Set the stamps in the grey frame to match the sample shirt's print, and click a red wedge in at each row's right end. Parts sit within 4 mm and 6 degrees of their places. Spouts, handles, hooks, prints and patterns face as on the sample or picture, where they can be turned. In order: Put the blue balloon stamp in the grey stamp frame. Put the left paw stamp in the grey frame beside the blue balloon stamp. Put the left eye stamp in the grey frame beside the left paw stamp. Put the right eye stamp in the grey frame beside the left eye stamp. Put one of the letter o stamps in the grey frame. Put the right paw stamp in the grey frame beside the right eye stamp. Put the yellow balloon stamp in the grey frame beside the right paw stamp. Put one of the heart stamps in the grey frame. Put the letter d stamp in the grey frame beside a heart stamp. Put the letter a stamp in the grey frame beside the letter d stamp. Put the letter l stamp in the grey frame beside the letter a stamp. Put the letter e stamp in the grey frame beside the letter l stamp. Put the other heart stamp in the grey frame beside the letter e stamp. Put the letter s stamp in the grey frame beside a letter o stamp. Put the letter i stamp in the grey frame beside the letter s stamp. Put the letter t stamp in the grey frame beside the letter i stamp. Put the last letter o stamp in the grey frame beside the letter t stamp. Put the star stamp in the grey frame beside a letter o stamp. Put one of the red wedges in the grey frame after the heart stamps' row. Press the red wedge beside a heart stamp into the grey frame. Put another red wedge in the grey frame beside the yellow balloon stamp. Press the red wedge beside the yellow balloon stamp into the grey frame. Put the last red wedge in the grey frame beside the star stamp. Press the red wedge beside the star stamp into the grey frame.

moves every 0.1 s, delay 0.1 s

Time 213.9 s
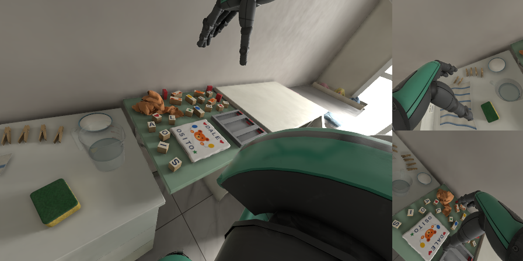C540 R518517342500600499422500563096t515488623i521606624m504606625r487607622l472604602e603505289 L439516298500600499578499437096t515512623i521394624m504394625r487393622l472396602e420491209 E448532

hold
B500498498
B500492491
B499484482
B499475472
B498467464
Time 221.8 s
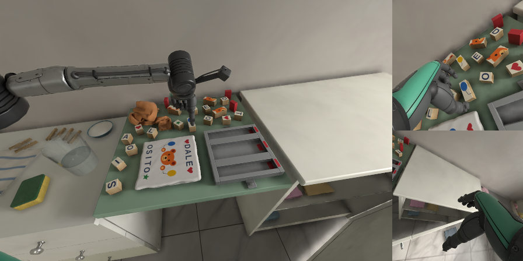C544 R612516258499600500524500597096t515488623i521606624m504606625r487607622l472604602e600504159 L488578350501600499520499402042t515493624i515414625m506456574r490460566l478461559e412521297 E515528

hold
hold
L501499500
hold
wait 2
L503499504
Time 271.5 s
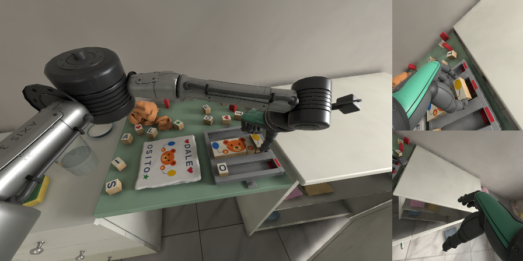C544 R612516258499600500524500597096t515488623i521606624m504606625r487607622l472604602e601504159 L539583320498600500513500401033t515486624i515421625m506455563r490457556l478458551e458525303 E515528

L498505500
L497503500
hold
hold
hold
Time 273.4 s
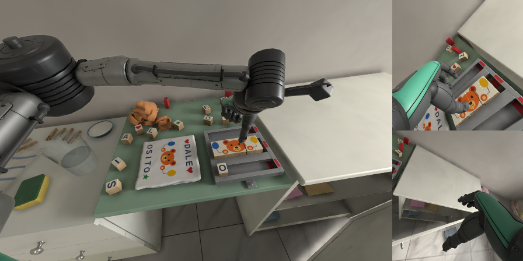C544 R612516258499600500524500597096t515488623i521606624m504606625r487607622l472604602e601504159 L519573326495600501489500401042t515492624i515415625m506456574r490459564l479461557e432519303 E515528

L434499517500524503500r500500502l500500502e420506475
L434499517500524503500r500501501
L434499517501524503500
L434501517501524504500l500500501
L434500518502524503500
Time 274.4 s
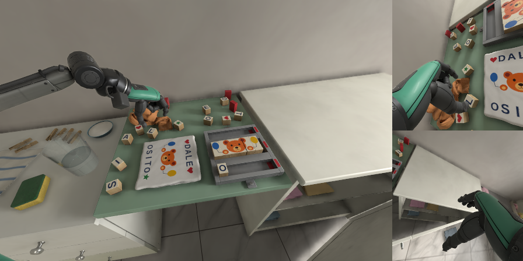C544 R612516258499600500524500597096t515488623i521606624m504606625r487607622l472604602e601504159 L457573342491599511422500438042t515492624i515415625m506456574r490460566l479461560e380530268 E515528

L455500512502517502500
L470500508502512501500
L485500504501507501500
L494499502
hold
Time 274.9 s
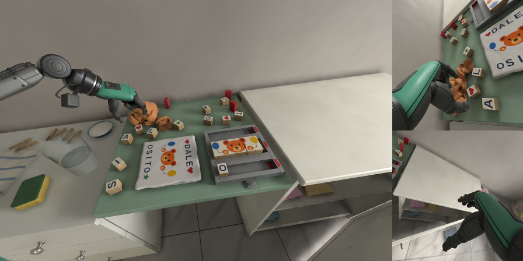C544 R612516258499600500524500597096t515488623i521606624m504606625r487607622l472604602e601504159 L440573347493599515410500457042t515492624i515415625m506456574r490460566l479461560e377531260 E515528

L500500500
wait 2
L500503499t500495500i500505500
L500506499
L500509499
L500509500t500496500i500505500
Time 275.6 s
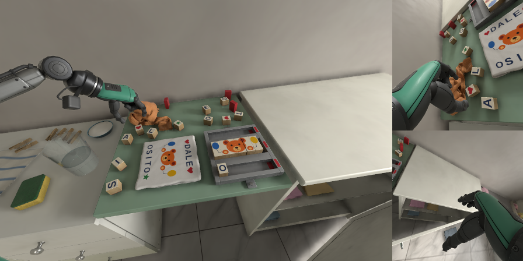C544 R612516258499600500524500597096t515488623i521606624m504606625r487607622l472604602e601504159 L440575346493599515410500457035t515488624i515419625m506456574r490460566l479461560e377531260 E515528

L500509500i500505500
L500508500t500497500i500505500
L500508500t500496500i500505500
L500509500t500496500i500505500
L500509499t500496500i500505500
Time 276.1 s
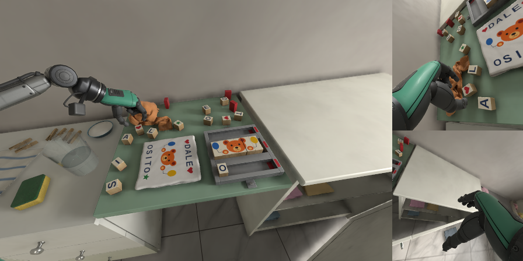C544 R612516258499600500524500597096t515488623i521606624m504606625r487607622l472604602e601504159 L440580347493599515410500457027t515483624i515426626m506456574r490460566l479461560e377532260 E515528

L500509499t500496500i500506500
L500511500t500496500i500506500
L500513500t500496500i500506500
L500513500t500496500i500506500
L500510500t500496500i500506500
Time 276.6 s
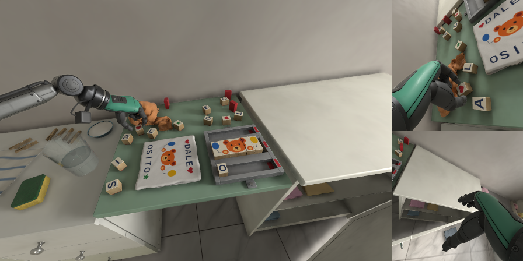C544 R612516258499600500524500597096t515488623i521606624m504606625r487607622l472604602e601504159 L440585346493599515410500457018t515478624i515433626m506456574r490460566l479461560e377533260 E515528

Lt500496500i500506500
Lt500495500i501506500
Lt500495500
L500499500t500495499i501506498
L500493500t501490497i502511496m500500497r500500498l500500498
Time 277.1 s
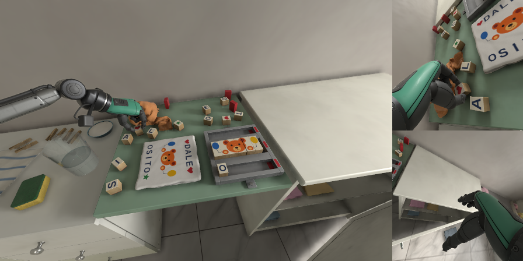C544 R612516258499600500524500597096t515488623i521606624m504606625r487607622l472604602e601504159 L440587346493599515410500457012t515474625i516439626m506456574r490460566l479461560e377533260 E515528

L503484499t501486496i502515494r500500497l501500497
L513471497500501500500t501485496m500500497
L525463495500503500500t502484496i502514495m500500497r500500497l501499497
L543470491500506500500m500500497r500500497e508491520
L558484489500508500500m500500497l500500498
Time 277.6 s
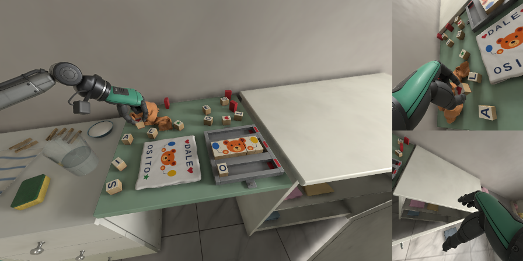C544 R612516258499600500524500597096t515488623i521606624m504606625r487607622l472604602e601504159 L449574345493599515408500461011t515474624i516441625m506456569r490460562l479460555e378531264 E515528

L568495487500509500500m500500497r500500497l500500498
L571500486499509500500
L571500485500510500500m500500497r500499497l500499498e528491537
L570500485500510500500e532491537
L569499486500509499500m500500497l500499498e537490536
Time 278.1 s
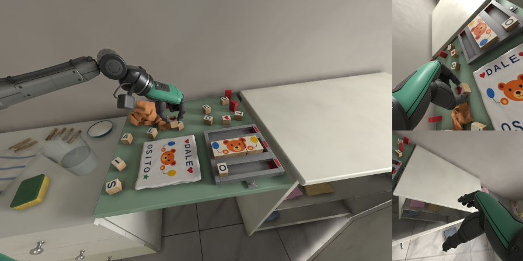C544 R612516258499600500524500597096t515488623i521606624m504606625r487607622l472604602e601504159 L480573338495599516403499475011t515474624i516441625m506456566r491460558l479460553e388527278 E515528

L565500487500509499500m500499498r499499499e539491533
L552502489500507499500e533494525
L536506492500505499500
L519508496m500500499r500499499l500499499
L507508499
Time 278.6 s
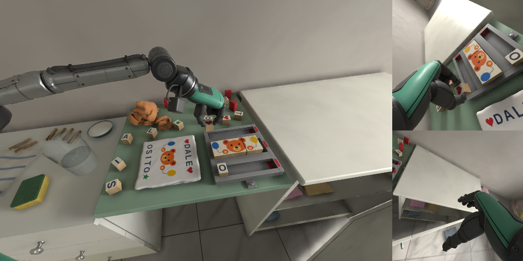C544 R612516258499600500524500597096t515488623i521606624m504606625r487607622l472604602e600504159 L507575333497599515401499487011t515474624i516441625m506455563r490459557l478459551e405524293 E515528

L501506500
hold
hold
hold
L501505500501500500500
L502511500
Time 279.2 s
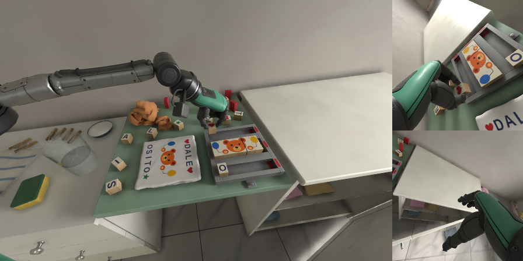C544 R612516258499600500524500597096t515488623i521606624m504606625r487607622l472604602e601504159 L507577333498599516401500486011t515474624i516441625m506455563r490458556l478458551e406525294 E515528

L502514500
L501511500
L500509500
L500508499
L499507499
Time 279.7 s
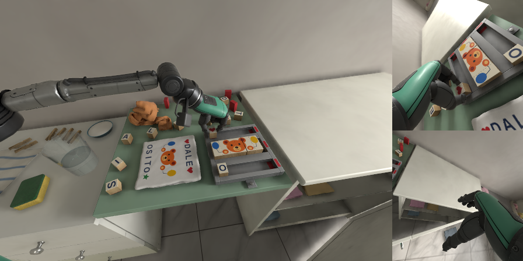C544 R612516258499600500524500597096t515488623i521606624m504606625r487607622l472604602e601504159 L508583333498599516401500486011t515474624i516441625m506455563r490458556l478458551e406527294 E515528

L499506500
L498504500
L498502500
hold
hold
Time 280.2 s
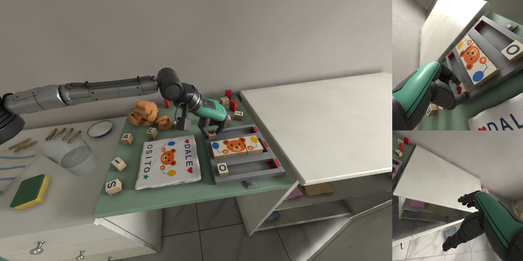C544 R612516258499600500524500597096t515488623i521606624m504606625r487607622l472604602e601504159 L507585333498599517401500486011t515474624i516440625m506455563r490458556l478458551e406528294 E515528

Lt502488497i501510497r500499500
L500499500t500496499i500504499
Lt500501500i500499500r500501500
L501499500t500502500i500499500r500501500
Lt500502500i500498500
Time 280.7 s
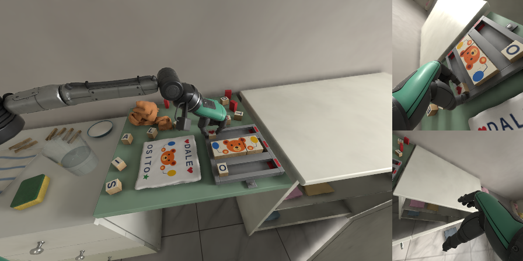C544 R612516258499600500524500597096t515488623i521606624m504606625r487607622l472604602e601504159 L507585333498599516401500486014t515475624i516438626m506455563r490458556l478458551e406528294 E515528

L500498500t500502500i500498500
L500492500t500505500i500493500m500500502r500500501l500501501
L501484502500499500500t500507500i500489500r500502503
L504480512500498500500t500504500m500501507r500501506l500501504e507490503
L508482525500497500500t500501500i499494500m500500506r500501504l501503505
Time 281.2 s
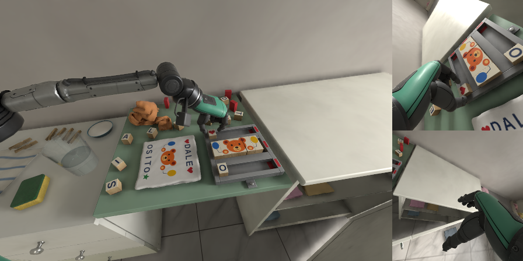C544 R612516258499600500524500597096t515488623i521606624m504606625r487607622l472604602e601504159 L508580335498599516401500485025t515482624i516428626m506456565r490460559l478459552e407526294 E515528

L514488544500496500500t500498500m500500506r500500503l501502506
L519495558500494500500m500500505r500500502
L522499567500493500500t500499500m500501504r500500502l500499503e548503519
L522500568500493500500m500500502r500500502l500500502e555504517
L520499564501493500500m500500502r500500502e557506513
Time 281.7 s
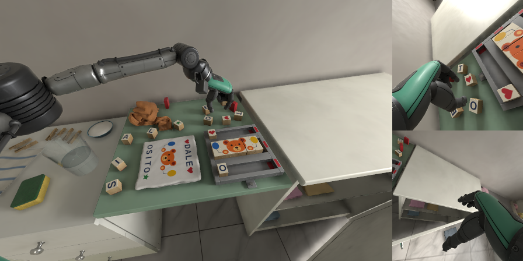C544 R612516258499600500524500597096t515488623i521606624m504606625r487607622l472604602e601504159 L517577362496599515403499476024t515480624i515426626m506456573r490460563l478461559e427526302 E515528

L519499558501493500500m500500501r500500502e560508508
L516503550501494500500r500500502e561509504
L513508541501496500500e560510498
L509512528502497500500
L504512514
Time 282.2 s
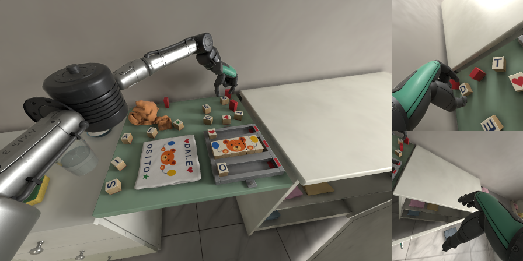C544 R612515258499600500524500597096t515488623i521606624m504606625r487607622l472604602e600504158 L524579385495599514405499468024t515480624i515426626m506456574r490460566l479461559e456531304 E515528

L500509504
L499503501
hold
L501500500500500500500
hold
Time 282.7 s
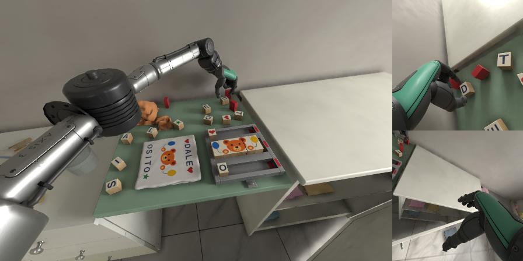C544 R612515258499600500524500597096t515488623i521606624m504606625r487607622l472604602e601504159 L524581386494599516406500467024t515480624i515426626m506456574r490460566l479461559e458532304 E515528

L500500500
hold
hold
L500506499t500497500i500505500
L500512499t500495500i500507500
L499514500
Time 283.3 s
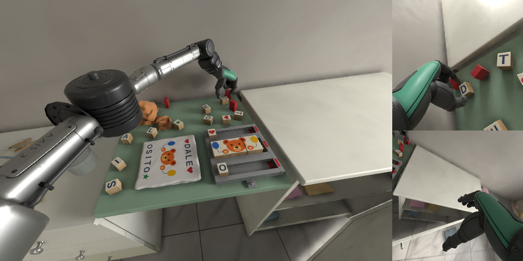C544 R612515258499600500524500597096t515488623i521606624m504606625r487607622l472604602e601504159 L525583386494599516405500467022t515479624i515428626m506457574r490460566l479461559e458532304 E515528

L500510501t500496500i500507499
L500505500t499496500i500507500
Lt500499500i500503500
Lt501494498i501507498m500500499r500500499l500499499
L500499499t501488497i502512496m500500497r500500497l501499498
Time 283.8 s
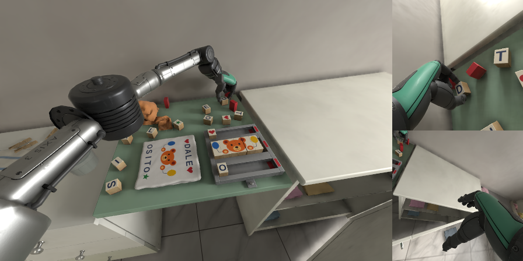C544 R612515258499600500524500597096t515488623i521606624m504606625r487607622l472604602e601504159 L525586386494599516406500467015t515476624i515434626m506456574r490460566l478461559e458535304 E515528

L499492497500497500500t501485496i502514495l501499497
L498483492500493500500i502513496m500500497r500500497
L497473484500487500500t501484496i502513496m500500497r500500497l500500498
L495468475500482500500m500500497r500500497l500500498
L494467469500478500500m500500497r500500497l500500498e462461496
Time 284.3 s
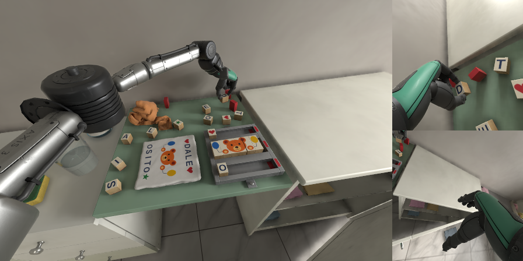C544 R612515258499600500524500597096t515488623i521606624m504606625r487607622l472604602e601504159 L523578380491599515412499453014t515475624i515436625m507456569r490460561l479460555e446527305 E515528

L493476462499472499500e469459493
L493485456499468499500m500500497r500499497l500499498
L491492450499463500500
L490496446499459500500
L489499442499456500500m500500497r499499498l500499498e507474492
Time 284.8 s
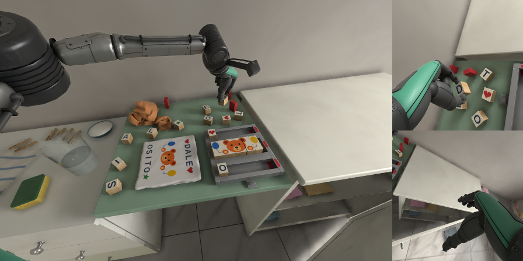C544 R612516258499600500524500597096t515488623i521606624m504606625r487607622l472604602e601504159 L519571361486599509445500417014t515475624i515435625m507456566r491459558l479459553e435512302 E515528

L488501441499455500500e515477493
L489503447499459501500e519483495
L491511458499468501500m500499499r500498499
L495515473499479501500
L497516486499489501500
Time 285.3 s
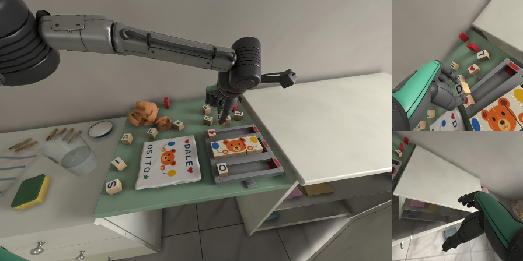C544 R612516258499600500524500597096t515488623i521606624m504606625r487607622l472604602e601504159 L513574336484599499510500400014t515475624i515435625m507455563r490457556l478458551e441504299 E515528

L500510495499496501500
hold
L501501499
hold
hold
L500505501499499502500
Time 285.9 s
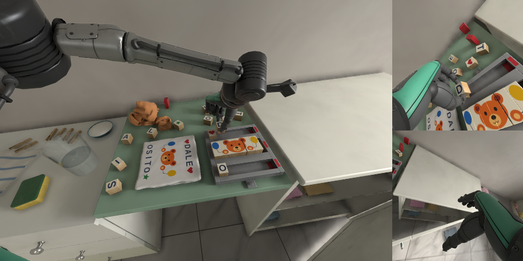C544 R612516258499600500524500597096t515488623i521606624m504606625r487607622l472604602e601504159 L513577334483598497513500401014t515475624i515435625m507455563r490457556l478458551e442505299 E515528

L500510501500499503500
L500513501500499503500t502485496
L500511501
L500509500
L500508500
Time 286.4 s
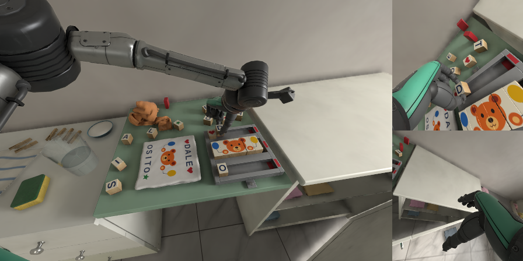C544 R612516258499600500524500597096t515488623i521606624m504606625r487607622l472604602e601504159 L513582335479598497515500401014t515475624i515435625m507455563r490457556l478458551e445507300 E515528

L499507499
L499506500
L498504500
L498502500e500497500
hold
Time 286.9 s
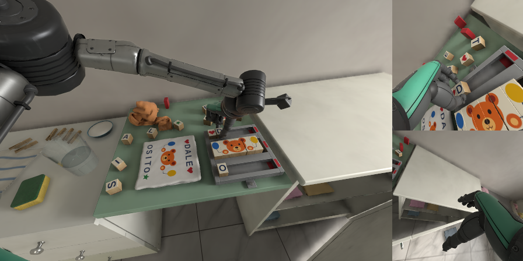C544 R612516258499600500524500597096t515488623i521606624m504606625r487607622l472604602e601504159 L512585335479598497514500401014t516474624i515435625m507455563r490457556l478458551e445508301 E515528

L499499499
hold
hold
hold
Lt501493499i501507499
